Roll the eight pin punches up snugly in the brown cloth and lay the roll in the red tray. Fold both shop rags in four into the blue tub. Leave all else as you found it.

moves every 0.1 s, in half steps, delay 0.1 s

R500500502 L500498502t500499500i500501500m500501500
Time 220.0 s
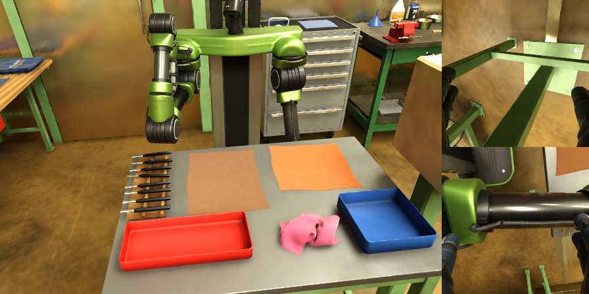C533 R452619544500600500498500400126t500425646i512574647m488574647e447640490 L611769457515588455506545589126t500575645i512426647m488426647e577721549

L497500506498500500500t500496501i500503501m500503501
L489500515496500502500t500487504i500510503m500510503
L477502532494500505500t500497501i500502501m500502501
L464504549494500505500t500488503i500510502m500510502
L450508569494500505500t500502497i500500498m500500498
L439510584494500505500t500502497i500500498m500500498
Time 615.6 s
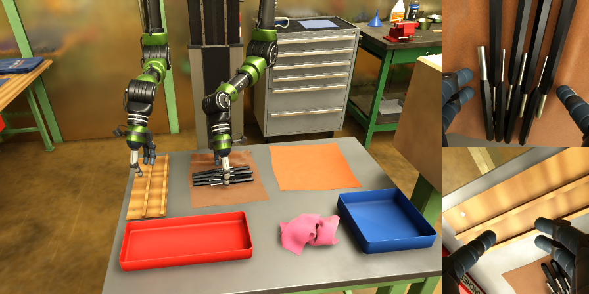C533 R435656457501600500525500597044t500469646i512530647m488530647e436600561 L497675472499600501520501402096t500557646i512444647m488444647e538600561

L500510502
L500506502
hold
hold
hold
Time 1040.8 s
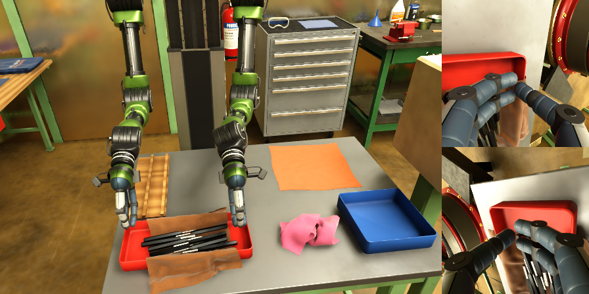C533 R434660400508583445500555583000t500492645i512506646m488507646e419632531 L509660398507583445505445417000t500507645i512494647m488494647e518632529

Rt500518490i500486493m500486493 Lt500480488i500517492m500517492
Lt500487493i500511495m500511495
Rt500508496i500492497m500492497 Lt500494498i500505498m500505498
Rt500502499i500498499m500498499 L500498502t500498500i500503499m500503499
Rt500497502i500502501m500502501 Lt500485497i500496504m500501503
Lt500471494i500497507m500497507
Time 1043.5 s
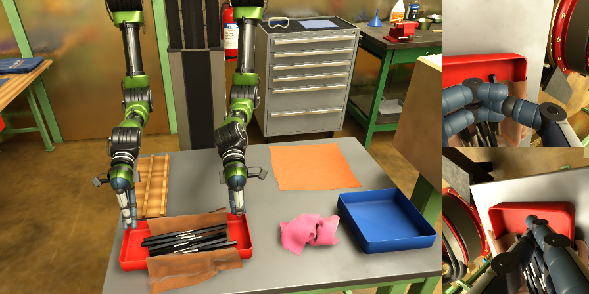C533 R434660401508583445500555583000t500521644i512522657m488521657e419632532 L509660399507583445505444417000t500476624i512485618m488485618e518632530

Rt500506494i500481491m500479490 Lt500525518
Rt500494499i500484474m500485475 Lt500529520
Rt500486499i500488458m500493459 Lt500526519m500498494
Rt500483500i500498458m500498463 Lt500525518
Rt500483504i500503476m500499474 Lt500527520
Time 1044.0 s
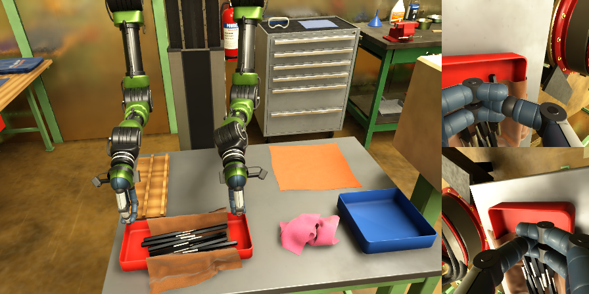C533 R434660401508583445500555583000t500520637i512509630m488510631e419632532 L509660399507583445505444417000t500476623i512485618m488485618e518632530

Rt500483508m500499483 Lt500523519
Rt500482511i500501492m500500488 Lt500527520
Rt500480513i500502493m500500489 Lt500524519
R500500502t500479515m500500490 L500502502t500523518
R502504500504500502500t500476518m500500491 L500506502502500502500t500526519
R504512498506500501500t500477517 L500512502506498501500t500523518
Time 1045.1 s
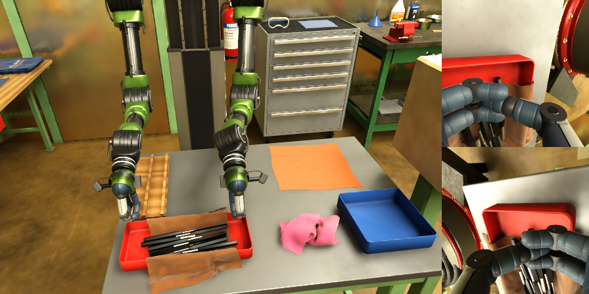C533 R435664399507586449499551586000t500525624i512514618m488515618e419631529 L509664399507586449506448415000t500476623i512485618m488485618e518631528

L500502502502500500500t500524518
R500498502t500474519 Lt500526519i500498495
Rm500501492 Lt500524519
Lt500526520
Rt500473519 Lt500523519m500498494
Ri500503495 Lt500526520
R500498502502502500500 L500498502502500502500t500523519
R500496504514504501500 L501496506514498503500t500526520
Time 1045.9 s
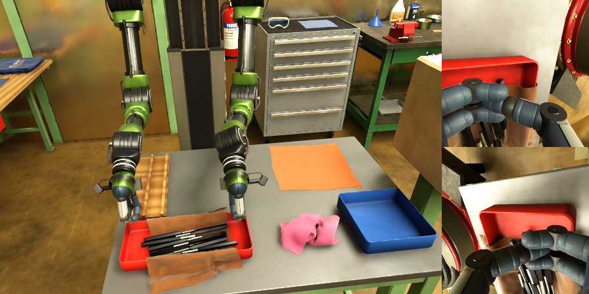C533 R435665399507586450499550587000t500525623i512514617m488515617e419630528 L509665399507587450506450414000t500476623i512485617m488484618e518631527

R503494508530504501500t500473520 L499492512528498504500t500524519
R503490516540506502500t500477519 L498488522539496505500t500526520
R504488526546506502500t500476520 L495486533545496506500t500524519
R505484534549506504500 L494484541547496508500t500526520
R505480538549506504500i500502495m500501492 L492482547547496508500t500524519
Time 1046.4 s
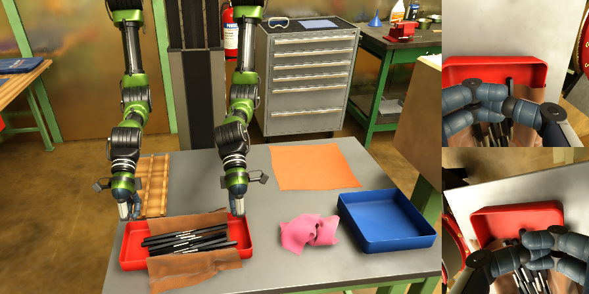C533 R435664401504594467501533594000t500525623i512514617m488515617e421627522 L509664402505594466509466406000t500476623i512485617m488484618e518629522

R505482540549506504500m500501492 L492482549547498508500t500526520
R505484536548508502500 L494482545547498506500t500524519
R504486528548508502500 L495486537547496506500t500526520
R504488520546508502500t500476520m500501492 L496488526545496506500t500524519
R501492512534504503500 L497492516533496505500t500526520
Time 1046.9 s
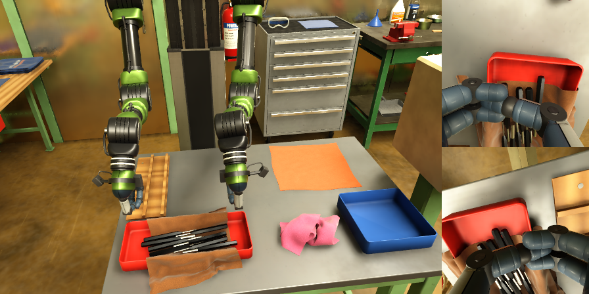C533 R436662409502600499506501600000t500525623i512515617m488516617e423620511 L507661411501600497512497401000t500476623i512485617m488484618e517624514

R501494508 Lt500524519
Ri500502495m500501492 L499496506508500501500t500526520
Rt500476519 Lt500523519
Lt500526520
Rm500501492 Lt500523519
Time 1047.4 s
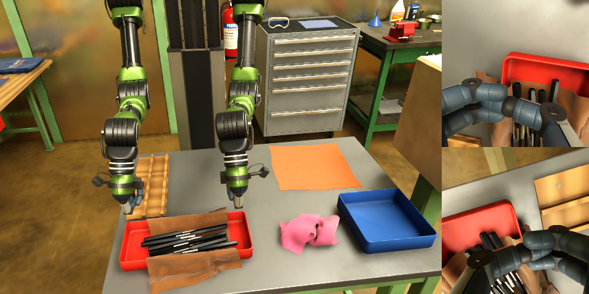C533 R437661410501599514508486599000t500526623i512515617m488516617e424615505 L507661413498599512513512402000t500476623i512485617m488484618e517620509

Lt500526520i500496498m500496498
Lt500539526i500487514m500487514
Lt500574531i500464528m500464528
L500498502t500595522i500447527m500447527
Lt500598511i500440517m500442516
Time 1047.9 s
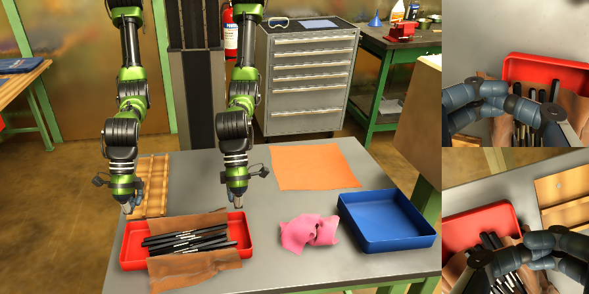C533 R437661410501599514508486599000t500526623i512515617m488516617e424615505 L507661413498599512513512402000t500482633i512485630m488483631e517620508

Lt500546491i500469501m500470501
Lt500518494i500486498m500487498
Rt500477520 Lt500505498i500495499
Lt500501500m500499500
Rt500475520i500503498m500502496 Lm500501500
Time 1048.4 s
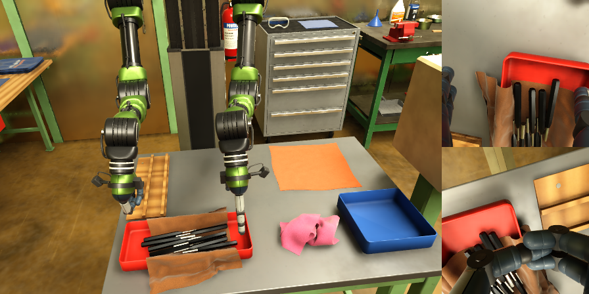C533 R437661410501599514508486599000t500526623i512516617m488517617e424615505 L507661413498599512513512402126t500578645i512423647m488423646e517620508

Rt500454528i500512514m500511512 Li500500499
Rt500428531i500535529m500534528 Lt500498501m500501500
Rt500407523i500552527m500552527 Li500502500
Rt500402512i500559517m500564517 Lt500498500
Rt500427501m500553506
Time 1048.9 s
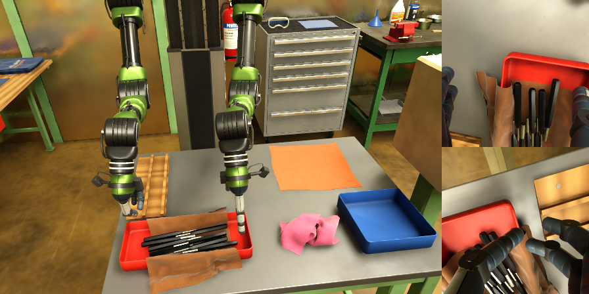C533 R437661410501599514508486599058t500471654i512551648m488540649e424615505 L507661413498599512513512402126t500577646i512424646m488425647e517620508

Rt500475494m500518497 Lt500500499m500501500
Rt500490497i500506499m500506498
Lt500499500i500501500
Rt500500499i500501500m500501499 L500500502t500497501i500503501m500502500
R500500502t500507502i500493502m500494502 L500504502t500489504i500509503m500508503
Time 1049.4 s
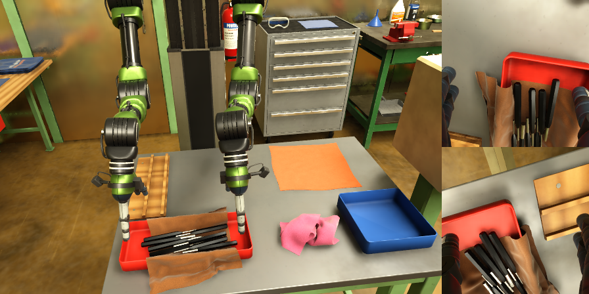C533 R437661410501599514508486599126t500423646i512576646m488576647e424615505 L507661413498599512513512402126t500575645i512426647m488426647e517620508

R500502502t500503500i500495500m500496500 L502510502t500495500i500505500m500504500
R502506500t500503499i500496500m500496500 L504518502
R502508500t500508498i500491499m500491499 L504524502t500500498i500501498m500500498
R504510500t500509499i500490499m500491499 L504528502t500498499i500502499m500502499
R504512500t500509499i500490499m500490499 L504530502t500496499i500504499m500508499
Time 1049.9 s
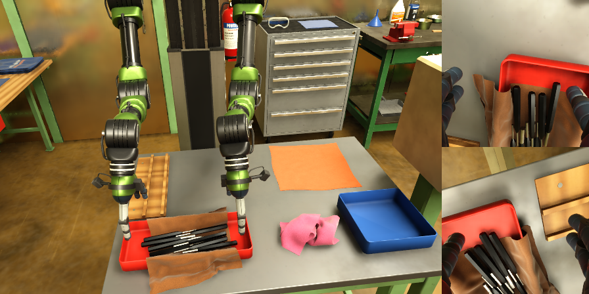C533 R437662410501599514508486599114t500434646i512565647m488565647e424615505 L507664413498599512513512402119t500568646i512433647m488432647e517620509

R504516500t500502500i500499500m500499500 L504530502t500496500i500504500m500504500
R502518500t500510501i500493501m500493501 L502530504t500495500i500505500m500504500
R502518502t500504500i500495500m500495500 L500528502t500496501i500503501m500502501
R502518502t500510500i500489500m500489500 L500528502t500488502i500509502m500509502
R502518502i500496500m500496500 L500526502t500497500i500503500m500502500
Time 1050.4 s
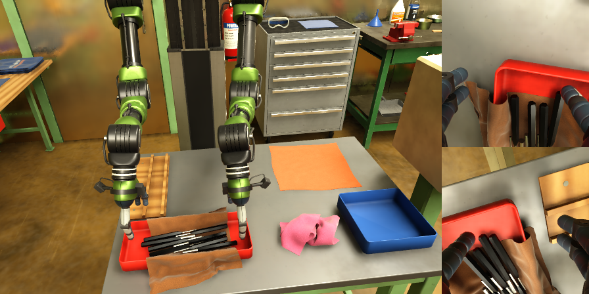C533 R438665410501599514508486599093t500444646i512555647m488555647e424615505 L508670413498599512513512402105t500561646i512439647m488439647e517621509

R500520502t500507500i500495500m500496500 L500524502t500489501i500509501m500508501
R500524502t500501500i500498500 L500518502t500505499i500497499m500497499
R500528502t500503500i500496500m500496500 L498512502m500497499
R498530502t500501500i500499500m500499500 L496506502
R498528502t500511499i500492500m500492500 L494502503
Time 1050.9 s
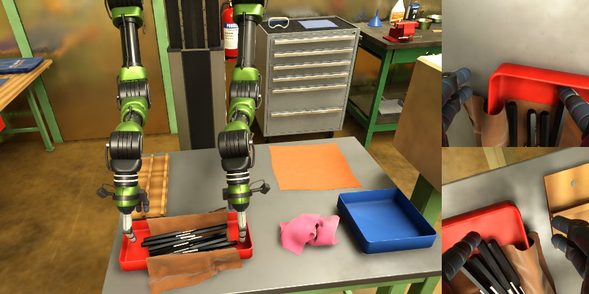C533 R438670409501599514508486599080t500451646i512548647m488549647e424615505 L508674413498599512513512402101t500560646i512442647m488441647e517621510

R498524502t500501500i500498500m500498500 L490500501
R500516502t500507499i500493499m500493499 L486498499
R502508502t500496500i500502500m500501500 L482498498
R506502503 L480496498
R508500505m500503500 L480498498
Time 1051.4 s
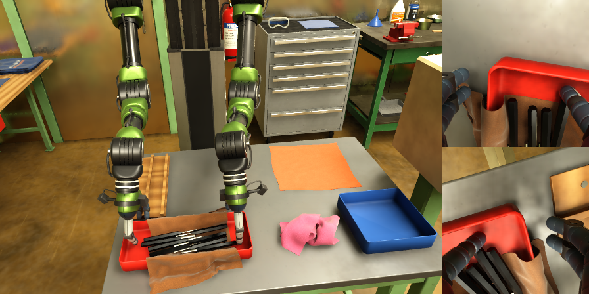C533 R438675409501599514508486599071t500456646i512544647m488544647e424615505 L506675412498599512513512402104t500561646i512440647m488440647e517621509

R512498505 L480498498
R514498505 L482498500
R518498504 L486498499
R521498506 L488498501
R523498506 L492498501
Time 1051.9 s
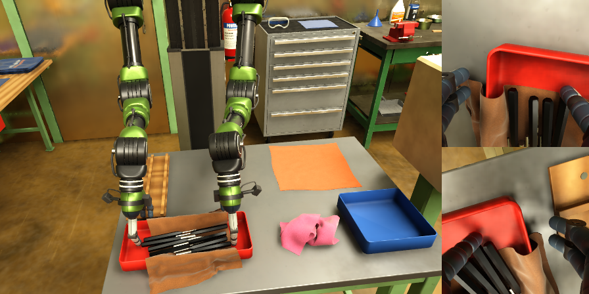C533 R440675410501599514508486599076t500453646i512546647m488546647e425615505 L502675412498599512513512402104t500561646i512440647m488440647e515620508

R523498508500498500500
R523498508
R521498506
R519498506
R516498505
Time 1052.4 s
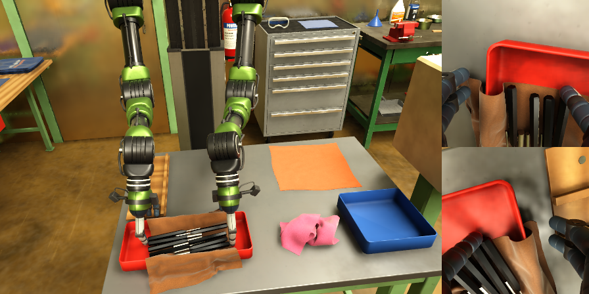C533 R445675411500599514507486599076t500453646i512546647m488546647e427615506 L501675412498599512513512402104t500561646i512440647m488440647e515619508

R512498505
R510498503
R506498503
hold
hold
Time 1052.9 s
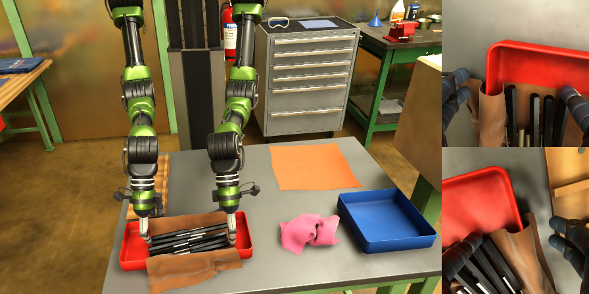C533 R447675411500599514507486599076t500453646i512546647m488546647e428615506 L501675412498599512513512402104t500561646i512440647m488440647e515619508

Rt500501499
hold
hold
hold
hold
Rt500499501
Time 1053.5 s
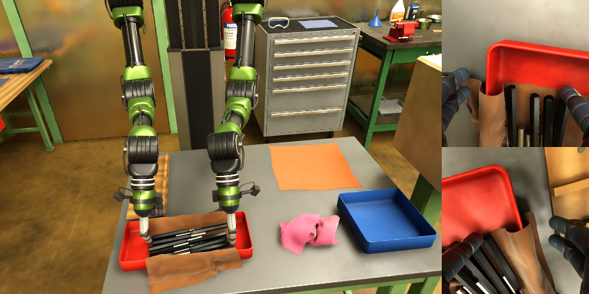C533 R447675411500599514507486599075t500454645i512546647m488546647e428615506 L501675412498599512513512402104t500561646i512440647m488440647e515619508

hold
R498492502500498500500t500499501 L500492502
R498486500t500499500m500501500 L502488502
R496476498498498500500 L504478502498502500500
R496468498498498500500t500499500i500501500 L506474501i500499500m500499500
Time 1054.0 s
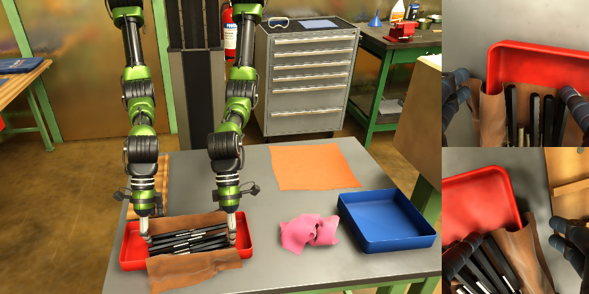C533 R447674411500599514506486599077t500452646i512546647m488546647e428615506 L501674412498599512513512402104t500561646i512440647m488440647e515619508

R496468496498498500500m500501500 L508472499
R496470496498498500500t500497500i500503500m500503500 L506474499500502500500t500502500i500498500m500498500
R499478494498498500500 L500478496498502498500
R501484494496496500500t500496500i500504500m500504500 L492484495496502498500t500502500i500498500m500498500
R507490493 L479488492
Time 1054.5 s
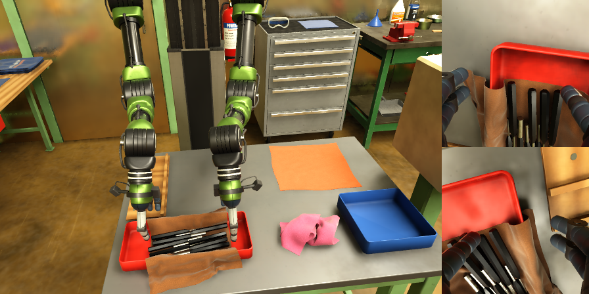C533 R446669410500599512505488599081t500450646i512548647m488549647e428615505 L502669411498599511512511401107t500563646i512439647m488439647e515619508

R511492491496496498500t500497500i500504500m500504500 L471490490496502500500t500502500i500498500m500498500
R515492491496498498500 L463490489496502500500
R517492488496498498500t500496500i500504500m500504500 L459492488494502501500t500502500i500498500m500498500
R519494490496498500500t500497500 L459494488494502499500
R521494490496498500500t500496500i500504500m500504500 L459496490494502499500t500501500i500498500m500498500
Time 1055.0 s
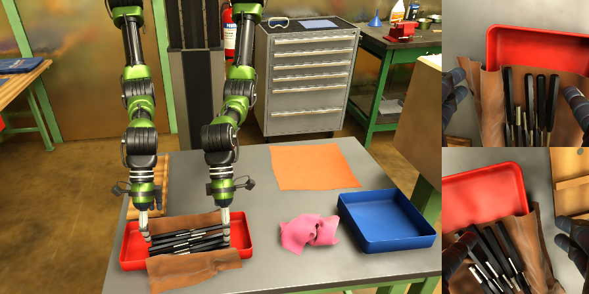C533 R449667408500599510503490599090t500446646i512553647m488554647e429614504 L497668409499600508511508401112t500565646i512436647m488436647e513618507

R519496490496498500500 L463498491
R517496492494498501500t500496500i500504500m500504500 L465502493t500501500
R515498493 L467506493496500500500
R516500495496498500500t500496500i500504500m500504500 L469510495t500501500i500499500m500499500
R516502495 L476510496
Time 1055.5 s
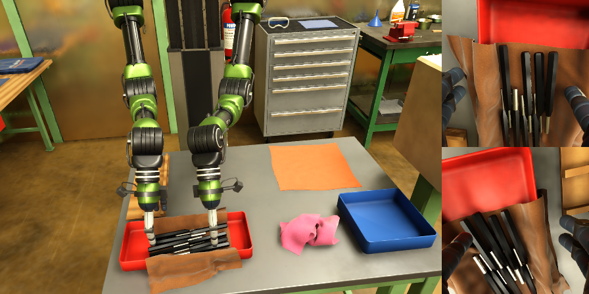C533 R452667405500600507501493600101t500440646i512558647m488559647e431612503 L489668406500600506510506401116t500567646i512434647m488434647e509616505

R516502495498498500500t500496500i500504500m500504500 L480512498
R514504495 L488514501
R514506495498498500500t500496500i500504500m500504500 L494516501
R512508495 L498518502
R510510497t500496500i500504500m500504500 L500518502
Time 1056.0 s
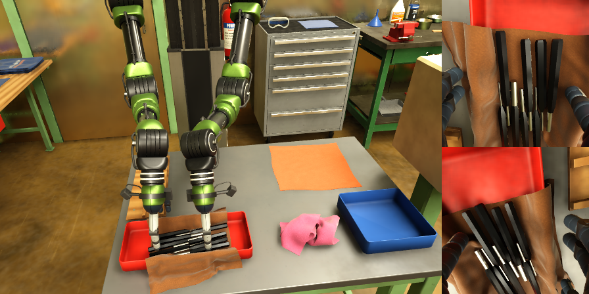C533 R455668404500600506500494600111t500435646i512563647m488564647e432610502 L486671405500600505510505401117t500568646i512433647m488433647e508615504

R508508497498498500500 L500518504
R506510499 L500518502
R504510500 L500514502
R502512502498500498500 L500510502
R500516502
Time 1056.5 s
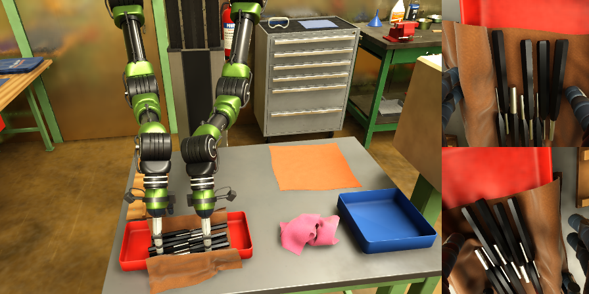C533 R457670403499600505499495600120t500431646i512567647m488568647e433609501 L486675405500600505510505401117t500568646i512433647m488433647e507615504

R498518504
R498520502
R500518502
R500514502
R500510502
